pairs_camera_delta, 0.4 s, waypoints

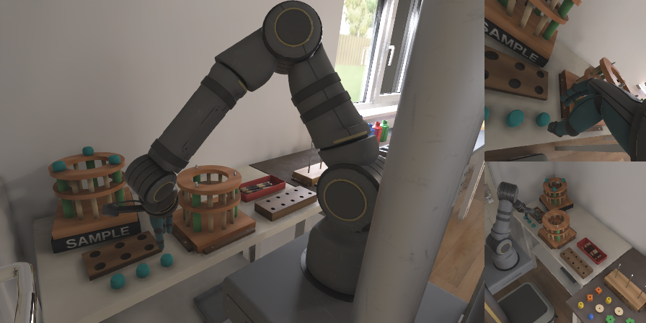R -175 167 593, -3 94 35, -8 -35 93, 43, tips 13 11 105, 20 67 106, 6 67 106. Base. Camera 442, 3 -94 -34

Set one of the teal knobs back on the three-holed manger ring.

position x=+1 y=+13 z=+6 rotation rx=-0.4 ry=+0.1 rz=-0.2 grip=-2 thumb thumb_x=+0 thumb_y=+2 thumb_z=+0 index index_x=+0 index_y=-2 index_z=+0 middle middle_x=-1 middle_y=-2 middle_z=+0
